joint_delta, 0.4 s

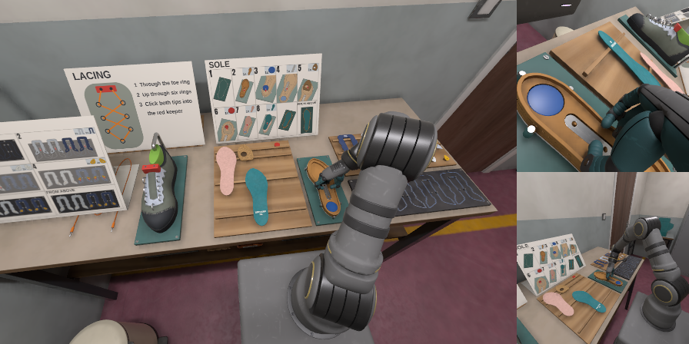R joints 24 33 -12 103 -145 -75 39, 373 -121 25, -9 0 -100, 2 100 0, 10, tips 15 24 90, 15 55 92, 5 36 59. Torso joints 503. Base. Camera 13 150 646, 59 -7 -80, -12 -99 0

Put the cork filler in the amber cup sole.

R497488499499497490509506t499494500i499506500m500500503 B500500500
